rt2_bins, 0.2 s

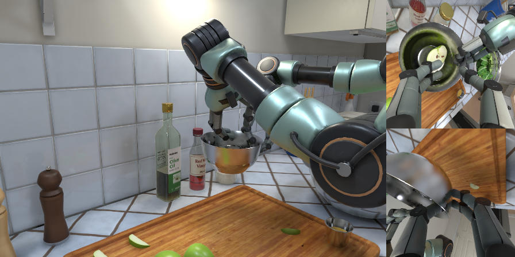R 601 10 191, -27 54 -80, -46 -80 -38, 0, tips 0 -7 145, 12 7 146, -12 5 146. L 607 82 255, 17 -60 -78, -42 -76 49, 31, tips 0 24 145, 12 -24 147, -12 -24 147. Camera 173 573 410, 75 -61 -24, -63 -78 1

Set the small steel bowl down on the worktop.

0 128 128 128 128 128 128 255 128 128 128 128 128 128 128 128 128 123 128 128 122 152 163 191 128 128 128 128 128 128 128 128 128
